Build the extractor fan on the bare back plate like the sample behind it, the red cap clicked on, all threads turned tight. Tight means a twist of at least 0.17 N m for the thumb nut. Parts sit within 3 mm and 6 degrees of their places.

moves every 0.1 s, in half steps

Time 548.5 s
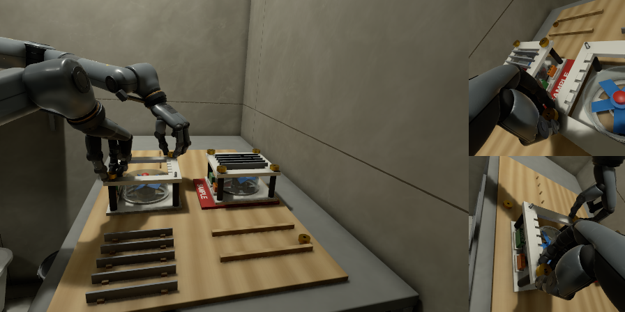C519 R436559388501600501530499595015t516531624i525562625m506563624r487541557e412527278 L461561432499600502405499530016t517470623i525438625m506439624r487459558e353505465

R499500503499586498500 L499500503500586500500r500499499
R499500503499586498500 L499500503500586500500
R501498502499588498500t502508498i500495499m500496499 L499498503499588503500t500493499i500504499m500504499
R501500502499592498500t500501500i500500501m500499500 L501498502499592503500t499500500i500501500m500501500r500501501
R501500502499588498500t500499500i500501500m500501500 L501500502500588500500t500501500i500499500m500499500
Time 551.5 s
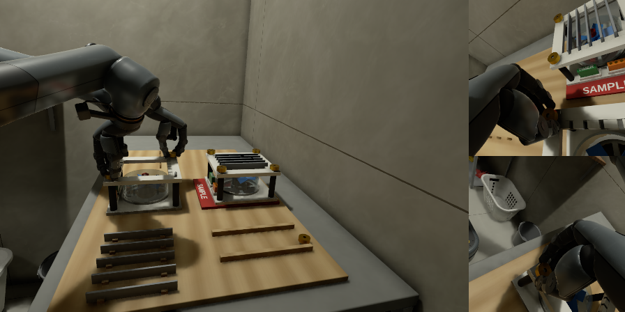C519 R437559388501600500438500579017t516530623i525564624m506563624r487540562e417519292 L461561432498600501422499437016t517471623i525438625m506438624r487459564e361515458

R498500501502610499500t502512497i500494499r500500497 L497500499500610500500t501486496i499507497m500507497
R498500501502604499500t502513497m500493498r500500497 L497500499498604501500i499508497r500500497e460470532
R498500501502596499500t502514496i499493498 L498500501498598501500r500500497e477462521
R498500501502592499500r500501498 L498498501497594499500m500508497
R498500501501586497500m500493497r500501498e487536505 L499498503498586501500r500499497
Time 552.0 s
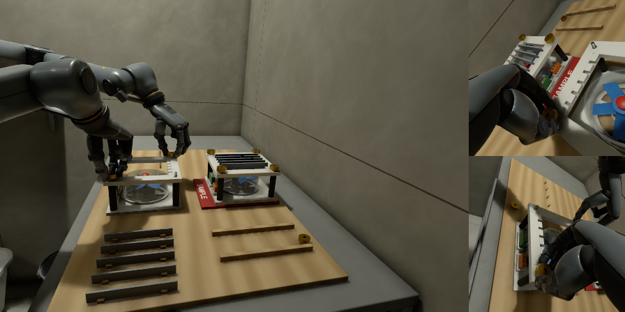C519 R437559388501600500521500598015t516531623i525564624m506562624r487540559e413523277 L461561432499600502402498521016t517470623i525438624m506438624r487459560e353507465

R499500503501586497500 L499498503500586500500
R499500503499590498500 L501498502500590500500
R499500503499590498500t502511497i500495499m500495498r500501499 L501498502498592501500t500490497i500506498m500506497
R499500503499592498500t501504499i500498499m500498499r500501500 L501498502498594501500t500496499i500502499m500502499
R499500503499594498500t500499500i500501500m500501500r500500501e497520582 L501498502500594500500t500501500i500499500m500499500r500500501
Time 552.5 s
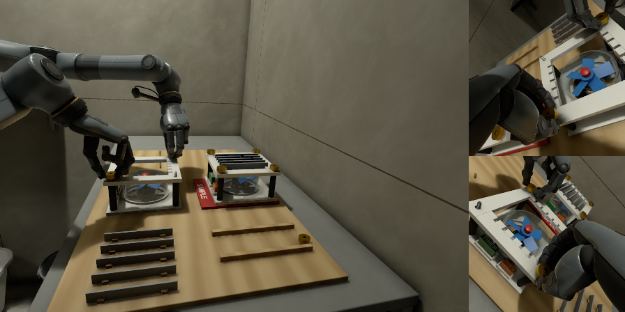C519 R437559388501600500591499542016t516531623i525564624m506562624r487542557e411533289 L461561432501600502459499591016t517470623i525437624m506438624r487458557e366508456

R501500502499572498500t500499500i500501500m500501500r500499501 L500498500501570502500t500501500i500499500m500499500
R501498502499534498500t500498500i500502500m500502500 L499498498499534503500t499502500i500499500m500498500
R498498501498486501500t500498500i500503500m500502500 L499496498501488502500t499502500i500498500m500498500
R499498498498440501500t501498500m500503500 L500496500502440499500t499503500i500497500m500497500
R498496496498414501500i500501500 L497496499500412500500i500498500e415500579
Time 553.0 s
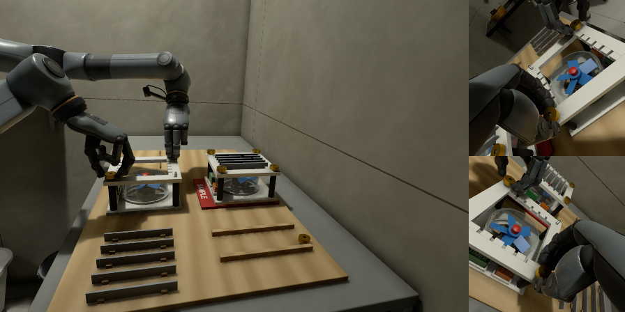C519 R437559389501600500597499524022t516527624i525567624m506565625r487541558e411533292 L462561432501600502477498597022t517473623i525434625m506435625r487458558e369508453

R498496496499404503500 L496496497499404498500t500501500
R501498497499404503500m500502500r500499503 L499498498499404498500m500499500
R501498497501410502500r500499505e505466453 L500500496497410499500m500499500r500501502
R502498499501412502500t500499500i500501500m500501500r500499506 L500502496497412499500i500499500m500499500r500501505e465506520
R502500499501410502500r500500506 L499502498499410498500r500501506e476544506
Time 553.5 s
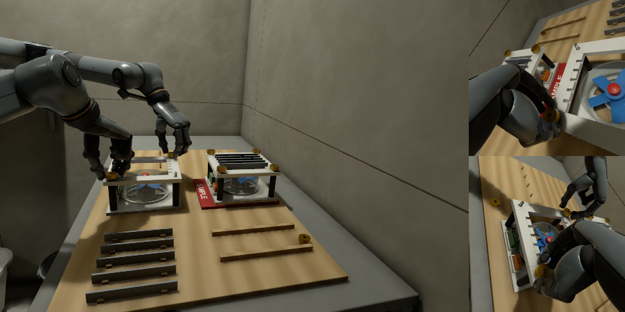C519 R436559388502600500537500593025t517526624i525567624m506568625r487540562e413525278 L461560432499600502407498537025t517474623i525433625m506433625r487459560e353506465

R502500499501408502500 L500500500499408498500r500501506
R504498500501404502500 L502500499499404498500r500500504
R503498501499402503500r500500501 L504500498501400497500
R501498502500400504500r500500501 L502504499500400500500
R501500502500400504500t500503500i500498500m500496500 L501504502500400500500t500497500i500503500m500503500
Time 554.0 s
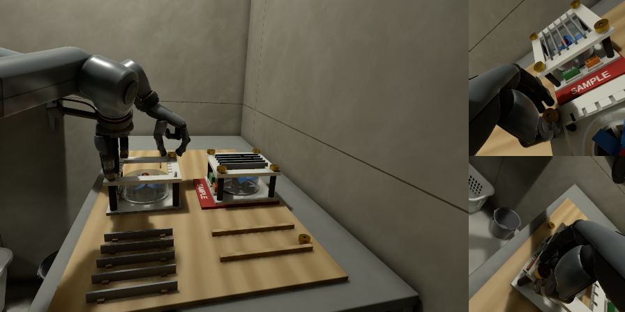C519 R437559388501600501450500586026t516526623i525568624m506568625r487540566e417518287 L461560431499600500414499450026t517474623i525432625m506432625r487460566e358516460

R501502502499402503500t500505500i500496500m500495500 L501504502501402502500t500495500i500505500m500505500
R498502501498410501500m500495500 L500502500501412502500m500505500e560508442
R497500499500448500500t500504500i500501500m500495500 L499502498503448501500t500501500i499505500m500505500
R497500499500482500500t500502500m500499500 L499500498503482501500i499505500m500500499
Rt501505499i500498500m500498499r500500499 Lt500498499i500501499m500501499
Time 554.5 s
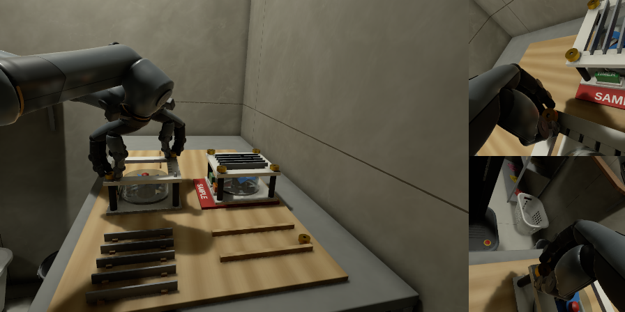C519 R437559388500600502409499542019t517529624i525567624m506563625r487540567e418515305 L462561432500600500458500409019t517473624i525437625m506437625r487460566e369519449

R499500498498500501500t501510497i500494499m500496498r500500497 Lt501491498i500503498m500503498r500500499
Rt501507498i500496499m500497498 Lt501486497i500505498m500506498r500500497
Rt501508498i500497499m500496498r500500497 Lt501489497
Rt501509497i500497499r500500497 Lt501490498r500500497
Rt501511497i500495499m500495498r500500497 Li500506498r500500497
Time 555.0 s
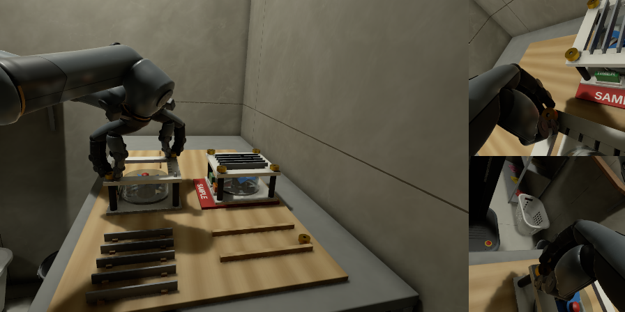C519 R437560388499600501409499542017t517530623i525565624m506563624r487540563e418514305 L461561432499600500458500409016t517470623i525437625m506437624r487460564e369519449

R497498499500530500500t501513496m500494498r500500497 L500500500500530500500
R497498499499578498500t501514496i500494499m500493498r500500497 L500500500498576501500t501489497r500500497
R497498499501606497500m500493497 L497498499498604501500
R497500499502612499500i499493498m500492497r500501497 L497500499500614500500t501486496i500506498m500506498r500499497e433476559
R498500501502610499500 L497500499500610500500t501486496i499508498m500507497
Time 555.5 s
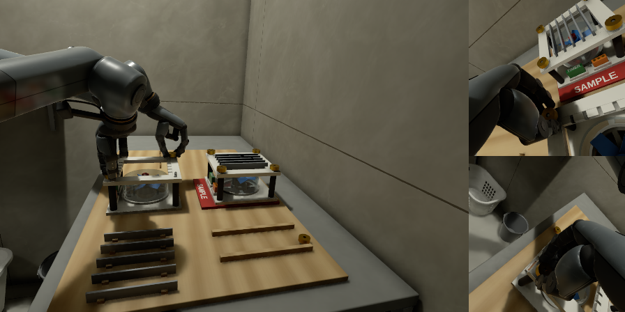C519 R437559388500600500457500591015t516531623i525565624m506562624r487540559e417519286 L461561431498600501409499458016t517470623i525437624m506438624r487459559e357515461

R498498501502604499500 L498500501500604500500r500499498
R498498501503598496500t502514496r500501499 L498500501500600500500r500499498e479466520
R499500503501592497500 L498498501500594500500
R499498503502590499500 L498498501498590501500
R499498503502590499500 L499498503498588501500
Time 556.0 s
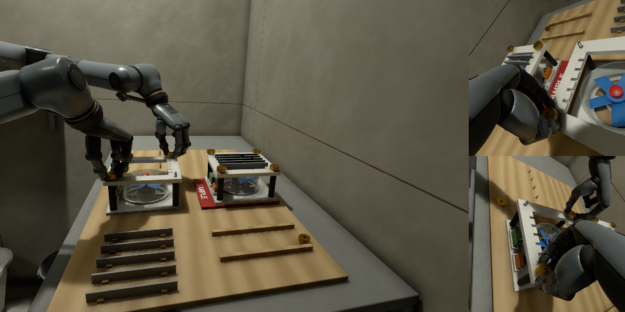C519 R436559388501600500546500589015t516531623i525564624m506562624r487542557e414523278 L461561432499600502412498547016t517470623i525437624m506438624r486458556e354509464

R501500502501590497500 L501498502498590501500
R501498502499590498500t502510497i500496499m500496498r500501500 L500498500498590501500t500491498i500505499m500505499
R502498504499594498500t500502500i500499500m500499500r500501500 L501498502500594500500t500498500i500501500m500501500
R502498504499592498500t500499500i500501500m500501500r500499500 L501498502500592500500t500501500i500499500m500499500
R501498502499566498500t500499500i500502500m500501500r500499500 L500498500501564502500t500501500i500499500m500498500
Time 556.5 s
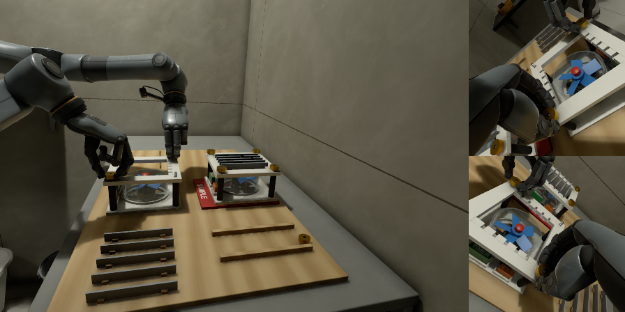C519 R437559389501600500598499522018t515529624i525564624m506563625r486543557e412532294 L461561432502600501478499598018t518471624i525436625m506437625r486458556e371509450

Rt501499500i500503500m500502500 L499498498501526502500t500502499i500498499m500498499
R500498500497476499500t501499500i500503500m500503500e507488478 L497498499501476502500t500502500i500498500m500497500
R499496498498432501500t501499500i500501500 L500496500501432502500i500498500e433506566
R498496496499410503500 L498496501500410500500i500498500m500498500r500500501
R498498496499402503500t500499499i500499500 L497496499499402498500i500498500r500501502
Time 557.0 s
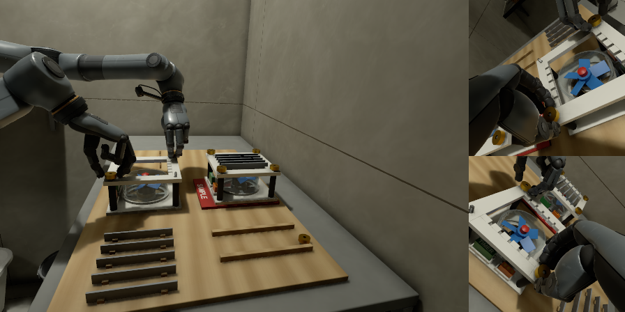C519 R437559389501600499591499542023t516527624i525567624m506566625r487542557e413529287 L461560432500600502458498591024t517474624i525433625m506434624r486458556e364509457

R501498497501404502500 L498498496499404498500
R501498497501410502500t500499500m500501500r500499503 L498500496499410498500r500501503
R502498499501410502500i500501500r500499505 L498502496499412498500t499500500m500499500r500501505e468516516
R502498499501406502500m500501500r500499505 L501502497499408498500r500501506e482546500
R504498498501404502500t501500500m500501500r500499506 L502502499499404498500r500501506
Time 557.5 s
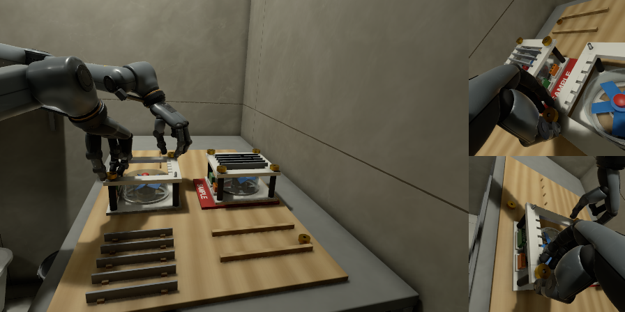C519 R436559388501600499517500599025t516526623i525567624m506567625r487541561e415520277 L461560431499600501401499517025t517474624i525432625m506432624r487460562e352512465

R504500498502400504500r500500505 L503500501499400498500r500500504
R503500501502402504500r500500504 L503500501500400500500
R501500502501402502500 L502502499500400500500
R501500502499402503500t500504500i500501500m500495500r500500501 L503504501502402499500t500495500i500505500m500504501
R498502501499400503500 L501504502503402501500
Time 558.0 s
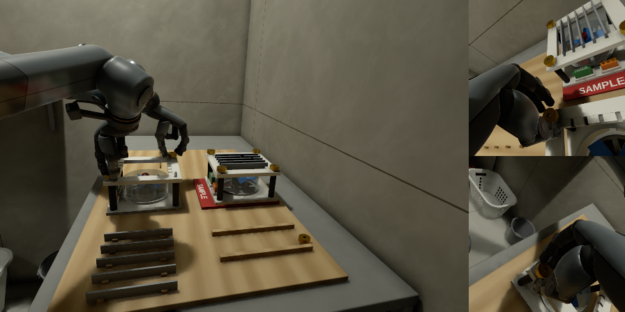C519 R437559388500600501431500572025t517526623i525568624m506567625r487540566e419516294 L462560432500600499428499430024t517473624i525433625m506433624r487460566e362520455

R498500501501420502500t500504500m500495499 L498504501501420502500t500495500i499505500m500504500
R498500501498460501500t500503500i500501500m500499499 L499500498501458502500t501500500i499506500m500506500e529500469
R500500500498490501500t500501500i500499500m500498499 Lt501496499i500502499m500502499
Rt500505499i500497500m500496499r500500498 L497500499t502490497i500504498m500504498r500500499
Rr500500497 Lt502483495i500506497m500505497r500500497
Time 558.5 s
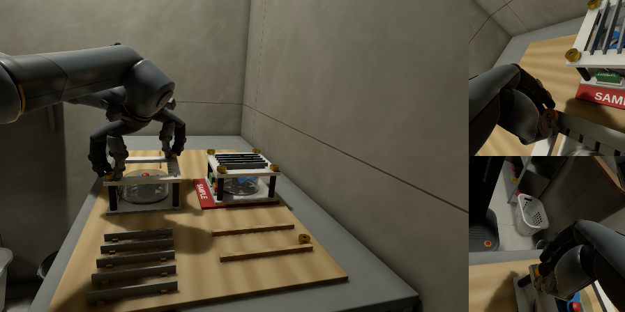C519 R437560388499600501409499542019t517530623i525568624m506563624r487540566e419514305 L462561432499600500458499409018t517471624i525437625m506437625r487460566e369521448

R499498498499522498500t500506498m500496499 L497500499500522500500t502483495i499508498m500507497
R499500498499566498500i500498500m500495499r500500497 L497498499500566500500r500500497
R497500499501600497500t501506498r500500497e496514396 L496496500500600500500t501487496i499507498m500505498r500500497e436482564
R497498499501610497500t502507498i500496499m500495498 L495498498500610500500t501485496i499508498m500506498
R497498499502608499500t502510498i500495499m500494498r500500497 L495498498500608500500r500500497
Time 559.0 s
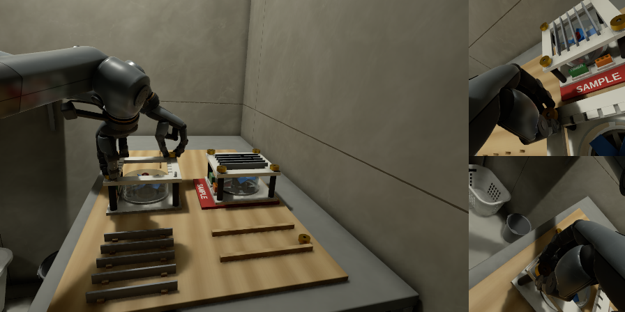C519 R437560388501600500444501583017t516531623i525567625m506562625r487540562e418516287 L461561432498600501417499444016t517469623i525437625m506437624r487459562e357518459

R496498500502604499500t502511497i500494498e480522434 L497498499500604500500i499509497r500500497
R496498500504600498500t502513496m500494497r500501497e476540458 L497498499500602500500m500507497e477460525
R496498502504596498500t502514496i499493498m500493497 L497498499498596501500r500499498
R496498502502594499500r500501498 L498498501498594501500
R497498504501590497500r500501499 L498498501498592501500
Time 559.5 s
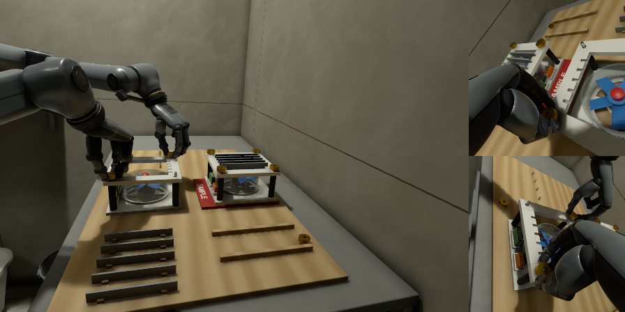C519 R437560388500600500543500590015t517532623i525566624m506561624r487541558e413524278 L461561432499600502410498543015t517469623i525437625m506437624r487459558e353511464

R497498504501590497500 L500496500500592500500r500499499
R497498504501592497500t502511497i500495499m500495498r500501499 L500496500500592500500t501490497i500506498m500505498
R498498505500592496500t501504499i500499499m500498499r500499500 L499496498500592500500t500496499i500502499m500502499
R500498504500594496500t501500500i500501500m500501500 L500496500500594500500t500501500i500499500m500499500r500501501
R499496503501572497500t501499500i500502500m500502500r500499501 L499496498500570500500i500498500m500498500
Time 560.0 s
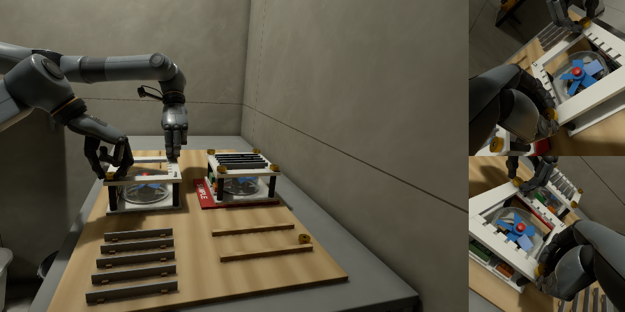C519 R437560388501600500597499526017t515529623i525565624m506561624r487541557e411533293 L461561432501600502475499597018t516470624i525436624m506437624r487458557e370510451

R499498503499536498500t501499500i500503501m500502500 L499496498500536500500t500501500i500498500m500498500
R499498503499486498500i500503501m500502500 L500498500500486500500t500501499i500497500m500497500
R500496500498438501500i500501500m500502500e509478444 L500496500503436501500t500502499i500497500m500497500e440508562
R499496498499410503500i500499500 L498496501503408501500
R498494496501402502500i500498499 L497496499499402498500r500500502
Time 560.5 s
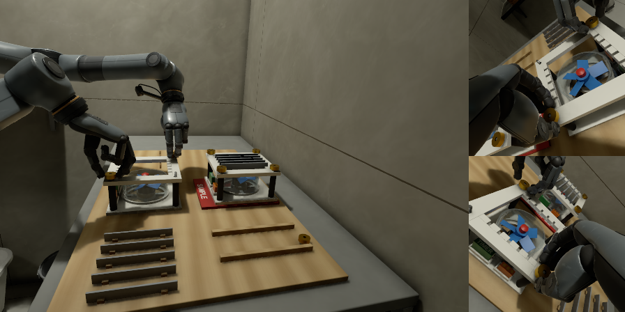C519 R437559389501600499587500549022t516528623i525568624m506565624r487541558e412530288 L461560432500600502451498587024t517474623i525433624m506433624r487459558e364510457

R498496496501404502500t500501499i500498500 L499500498499404498500r500501505
R502498499501408502500 L501502497499408498500r500501506
R502498499501408502500 L501502497499408498500r500501505e464532514
R502498499501406502500t500499500 L499500498501406497500r500500504e481550498
R502498499501404502500 L500500500501404497500t500501501
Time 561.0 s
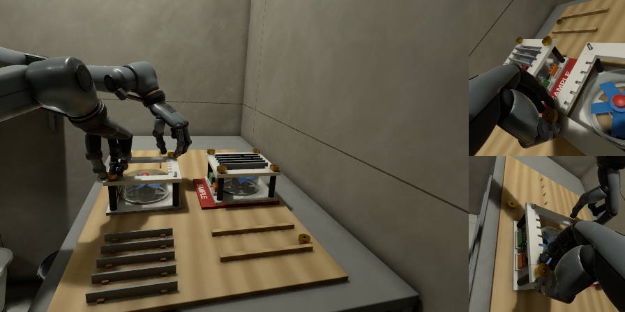C519 R436559388501600499516500599021t517528623i525566624m506565624r487541558e414521278 L460560431498600501401498516025t517474623i525432624m506432624r487460565e352515464

R504498498502402504500 L502498499501402497500
R502500499502402504500m500501500r500500501 L502502499500402500500
R501502502499402503500 L503504501500402500500
R501502502498402501500t500503501i500501500m500495500r500499509 L503504501502402499500t500494500i500504500m500505500
R501502502501402502500i500501500m500499500 L501504502503400501500e563514439
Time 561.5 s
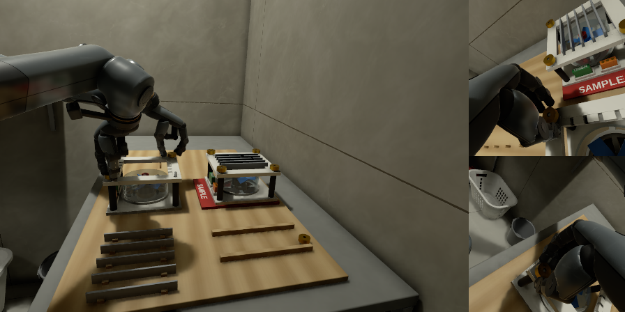C519 R437559388500600501430500572021t517528623i525567625m506565625r487541560e418516294 L461561431499600499428499430025t517474624i525433624m506433625r487460566e361522455

R500502500501420502500m500501500 L500502500503420501500t500494500i500504500m500505500
R499500498498460501500t500501500i500499500m500499500 L499500498503460501500i500499500m500499500
Rt501506498i500496499m500495499r500500499 Lt501494498i500502499m500502499
Rt501512496i499493498m500492497r500500497 Lt502488497i500505499m500505498r500500497
Rt501508498i500496499m500495498 Lt502485495i499509498m500508497
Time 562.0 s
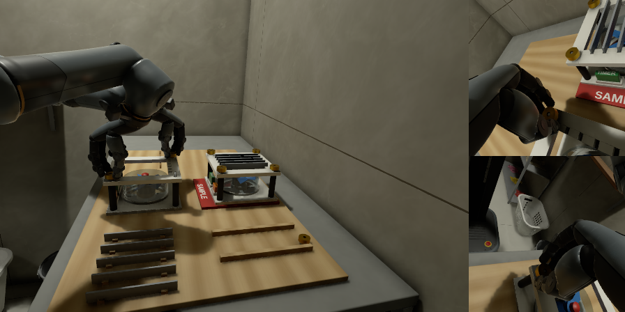C519 R437559388499600501409499542017t517531623i525565624m506563625r487540565e418514305 L461561431499600500458500409017t516469624i525434624m506436624r487460566e369523447

R500500500499522498500t501508498r500500497 L500500500500522500500r500500497
R500500500501566497500t501510497i500497499m500495498r500500497 L500500500500566500500t502485495i499509497m500507497r500500497
R499500498501602497500i500496499m500494498 L497498499500602500500t502486496i499507498m500506498r500500497e437484566
R499500498502614499500r500500497 L497498499501614502500t502485496i499508498
R498500501502610499500t501511497i500494499r500500497 L497500499499612503500m500507498r500500497
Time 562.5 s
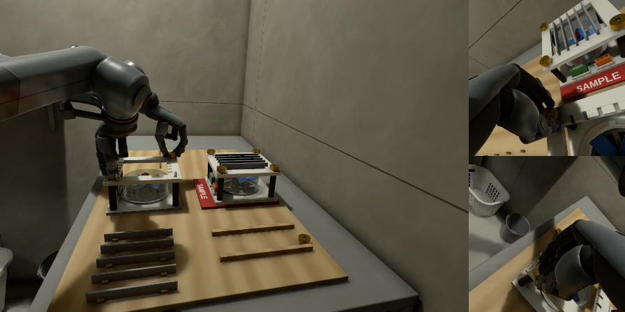C519 R437559388501600500454500589016t517532623i525566624m506563624r487540561e417518287 L461561432498600501412499453015t517468623i525435624m506437624r487460561e357521459

R498500501502604499500t502513497m500493498 L499498498498606501500e458470537
R498500501502598499500t502514496i499493498r500501497 L499500498497600499500r500499497e478458527
R498500501502596499500 L499500498498596501500
R499500503502594499500m500493497 L499498498498592501500
R501500502499592498500i500494499r500501499 L499498498500592500500t501486495r500499499
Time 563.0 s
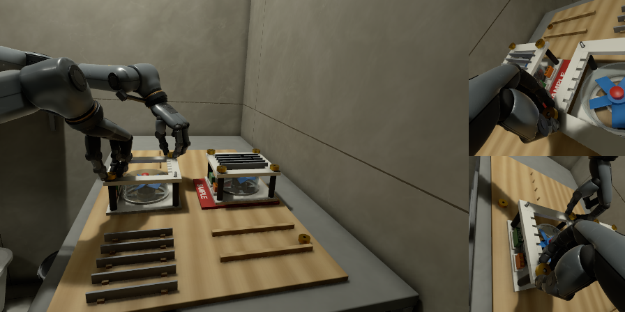C519 R436559388501600500544499590015t517531623i525565624m506562625r487541557e414522277 L461561432499600502410498544015t517468624i525436625m506437625r487459557e353512464

R501500502499594498500 L499498498500596500500
R501500502499594498500t501509497i500496499m500496498 L499498498498596501500t500490497i500506498m500504498
R501500502499596498500t500502500i500499500m500499500 L499498498498596501500t500497500i500501500m500501500
R501500502499594498500t500499500i500501500m500501500r500499501 L499498498500592500500t501500500i500499500m500499500r500501501
R500500500499566498500t500499500i500502500m500502500e497510564 L498498496500566500500t501501500i500498500m500498500
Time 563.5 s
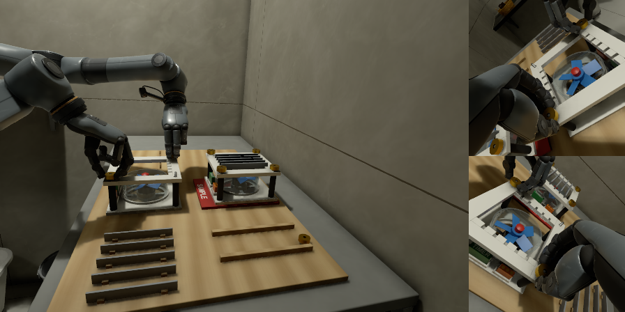C519 R437559389501600500597499522018t516529624i525565624m506563625r487542557e413531294 L461561432501600501478499597018t517470624i525435625m506437625r487458557e371511450

R500500500497526499500t501499500i500503500m500502500 Lt500501500i500497500m500497500
R499498498497476499500t501499500i500503500m500503500 L500498500503474501500t500500499i500496500m500497500
R499496498498430501500i500501500m500502500 L500496500503428501500t500501499m500496500
R499496498498406501500i500499500 L498496501502406499500t500501499i500499500e416510577
R498496496499402503500i500498500 L497496499502402499500
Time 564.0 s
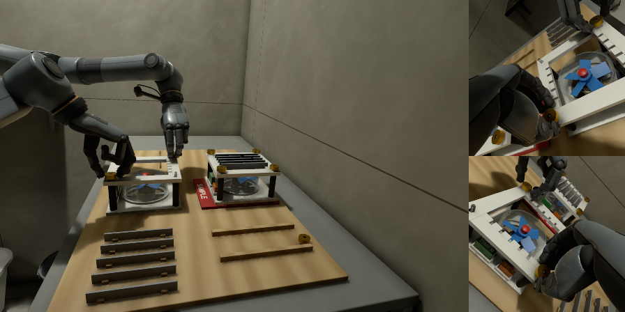C519 R437559389501600499590499544023t516527624i525568624m506566625r487541558e413528286 L461560432500600502456498590025t517473624i525432625m506433625r487459558e363512458

R500498496501406502500 L497498499499406498500t500502500r500500502
R503498496501408502500t500499500m500502500r500499503 L499502498498408496500t500501500r500501505e450508530
R504500498501408502500i500501500r500499505 L501502497499408498500r500501506e468524512
R502500499501406502500 L502500499499406498500r500500506
R504498498499406503500t500499500r500500503 L502500499501406497500r500500504
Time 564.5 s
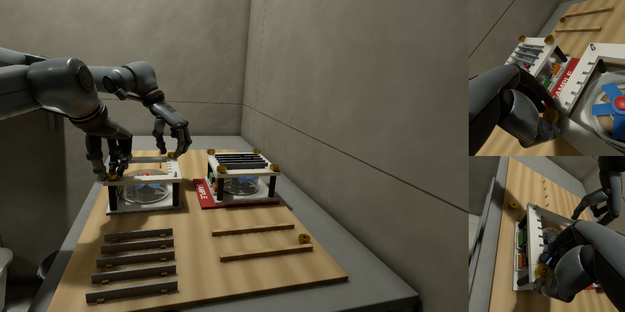C519 R436559388502600500514500599024t516527624i525567624m506568625r487540562e415519277 L461560432499600501401498513026t517475623i525432625m506432625r487460564e352515464

R504498498499404503500i500501500r500500503 L502500499502404499500
R503500501502400504500r500500503 L502502499500402500500
R501502502502400504500 L503504501500400500500r500500501
R501502502499402503500t500505500i500501500m500495500r500500503 L501504502502400499500t500496500i500505500m500505500
R501500502498400501500r500500502 L501502502502400499500e563514439
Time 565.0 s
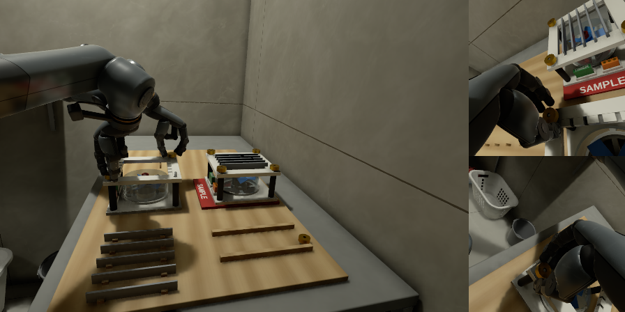C519 R437559388500600501429499571024t516527624i525568624m506567625r487540566e419515294 L461561431499600500430499429025t517474623i525432625m506433625r487460566e362522454

R498500501498424501500t500505500m500495500 L500502500501424502500i500505500m500505500
R497500499498464501500t500505500m500500499 L497502499501464502500t500497500i500501500m500499500
Rt501503499i500499500m500498499 L497500499t500499500i500502500m500501500
Rt501508498i500497500m500496499r500500498 Lt501493498i500504498m500504498r500500498
Rt502512496i500494499m500493498r500500497 Lt501488496i499508497m500507497r500500497
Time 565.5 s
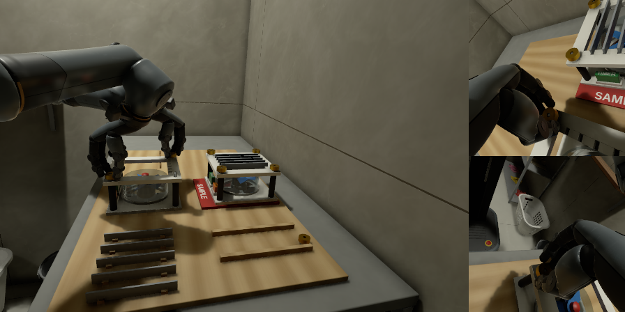C519 R437560388500600501409499542018t516531624i525568624m506564625r487540567e419513305 L461561432499600500458499409019t517471623i525435625m506436625r487460566e369523448

R498500501500528500500t502515495i500494498m500492497 L498500501501526502500t501491498i499507498m500505498
R497500499499574498500t502515495i500494498m500491496r500500497 L497500499501572502500t501491498r500500497
R496498497501602497500t501512496i500495499m500493497r500500497 L497498499500602500500t501490498m500504499r500500497e435482567
R497498499502608499500t501510497i500496499m500494498r500500497 L497500499500610500500t501488497i499507498
R497498499502608499500t501513496i500495499m500492497r500500497 L497500499500610500500t500487496i499509498m500506498r500500497
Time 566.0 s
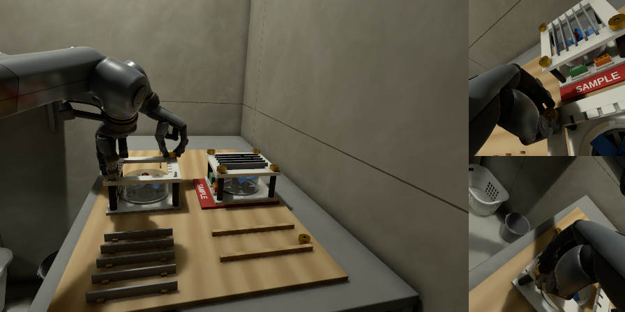C519 R437560388501600500455500589016t516532623i525566624m506563624r487540562e418516286 L461561432498600501411499454016t518470623i525436625m506438624r487460562e357520459

R498500501502604499500t502515496i500494499r500500497e482516438 L497500499498604501500
R496500502502600499500e479534464 L497500499498600501500r500500497e477460525
R498498501502594499500r500501498 L498500501500596500500i499509497r500499498
R499498503501592497500r500501498 L498498501498594501500
R499500503501592497500 L498498501498592501500
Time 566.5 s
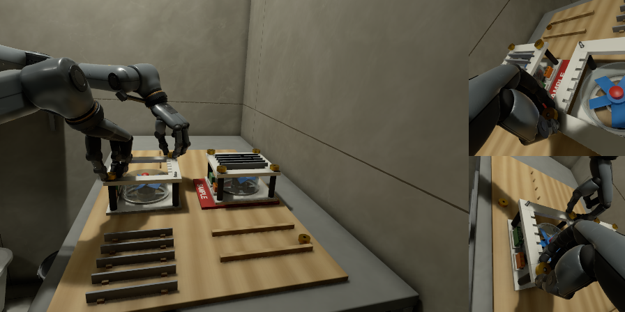C519 R436560388500600500544500590015t517532623i525566624m506563624r487541558e413523278 L461561432499600502411498545016t517469623i525437625m506437624r487459558e353512464

R499500503501594497500 L500498500498592501500r500499499
R499498503498594496500t501510497i500496499m500495498r500501500 L500498500498594501500t501492498i500506499m500504499
R502500504498596496500t500502500i500499500m500499500r500500501 L500498500500596500500t500498500i500501500m500501500
R502500504501592497500t500499500i500501500m500501500 L500498500500592500500t500501500i500499500m500499500r500501501
R501498502499564498500t501499500i500502500m500502500 L499498498500564500500i500498500m500498500r500501501
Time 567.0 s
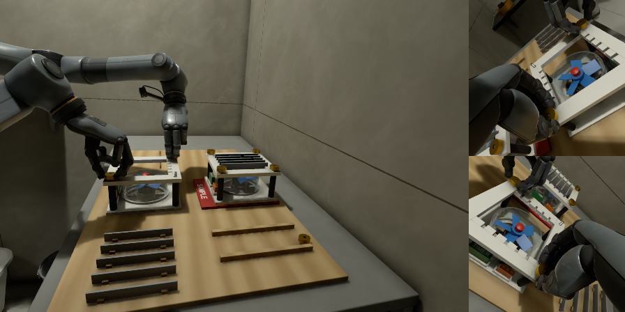C519 R436560389501600500595500530017t516530624i525566624m506563625r487541558e412532294 L461561432501600502470499595017t517470623i525436625m506437625r487458557e371510450

R500498500499526498500t501499500i500503500m500502500 L499498498500526500500t500501500i500498500m500497500
R500498500499476498500t501499500i500504500m500503500e507488478 L501498502503476501500t499501500i500497500m500497500
R500498500498432501500t501499499i500502500m500503500 L501498502503432501500
R499496498498410501500i500499500 L498496501502410499500t500500499e416508577
R498496496499404503500 L497496499501404497500i500498500m500499500r500500503
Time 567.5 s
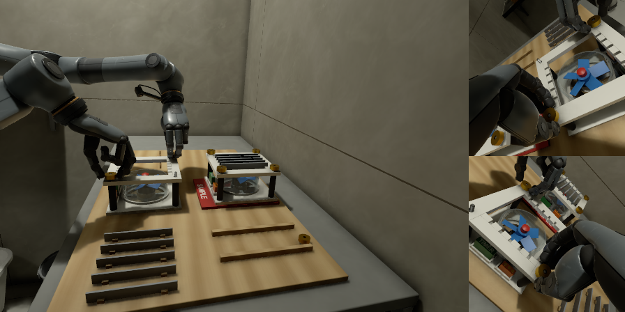C519 R436559389501600499586499550024t517528623i526569624m506567625r487541558e413530287 L461560432500600503450498586023t517473623i525433625m506433625r487459558e363511457

R500496496501404502500i500498500 L497500499499402498500t500501500i500499500m500499500r500501506
R501498497501406502500t500498500r500499503 L499502498499406498500m500499500e448504531
R504500498501406502500m500501500r500499505 L501502497499410498500r500500505e469520514
R504498498501406502500r500499506 L502502499501408497500r500500503
R504498498501406502500i500501500r500500505 L500500500501404497500t500501500
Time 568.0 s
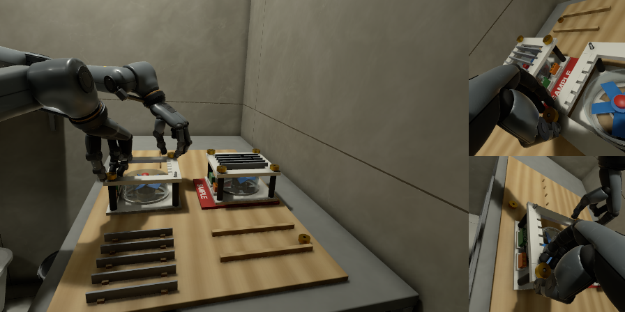C519 R436559388501600499515500599025t517526623i525567624m506568625r487540563e415520277 L461560432498600502401498515025t517474623i525432625m506432625r487460565e352514464

R503498501501404502500 L502500499501404497500r500500501
R501498502502402504500r500500502 L502502499501402497500r500500501
R501500502502400504500r500500501 L503504501502402499500
R501502502501400502500t500504500i500496500m500495500r500500501 L503504501500402500500t500496500i499506500m500505500
R500502500498400501500 L500504500500400500500
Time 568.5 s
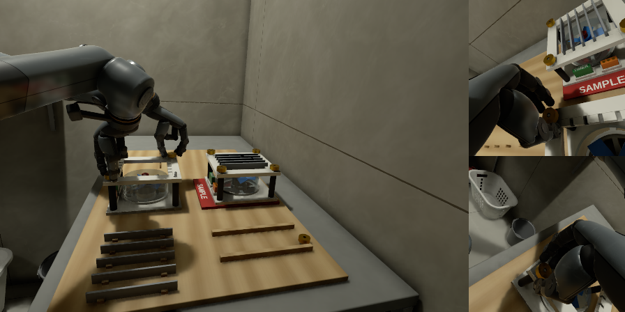C519 R437560388500600501430499571025t517526623i525568624m506567625r487540566e418516294 L461561431499600499429499430025t517474623i525433625m506433625r487460567e362521455

R500500500498420501500m500495500 L498502501502420499500t500496500i499506500m500505500
R498500501498458501500t500503500i500501500m500499500 L497500499503458501500t500497501i500501500m500500499
Rm500501500 L497500499t500499500i500503499m500501499e512492492
R499500498500500500500t500501500i500498500m500498500 Lt501493498i500506498m500504498r500500499e503492501
Rt501506498i500495499m500495498r500500498 Lt501488496i499509497m500507498r500500497
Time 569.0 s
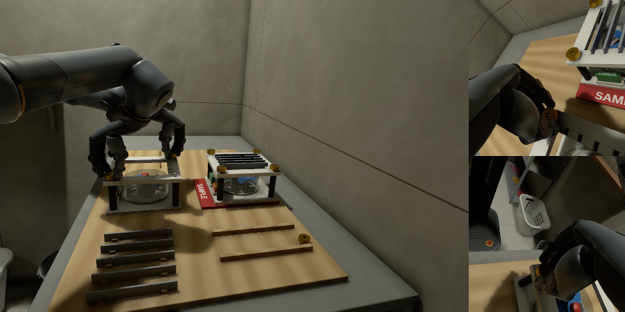C519 R437560388500600501409499541019t517530623i525567625m506565625r487540566e419514305 L461561432499600500460500409018t517471624i525436625m506436624r487460567e369522448

Rm500494498r500500497 Lt502486496i499510497m500508498
R499500498500512500500t501509498i500495499m500494498 L497498499500512500500t502480493i499513496m500510496r500500497
R499498498500538500500t502515496i499493498m500492497r500500497 L497498499500538500500t504473489i499517494m500513494r500500497
R499498498499556498500t502519494i499490497m500490496r500500497 L497498499501556502500t504472489r500500497
R499498498499560498500t503521492i499489496m500489495 L499498498501562502500t503472489i499517494m500513495r500500497
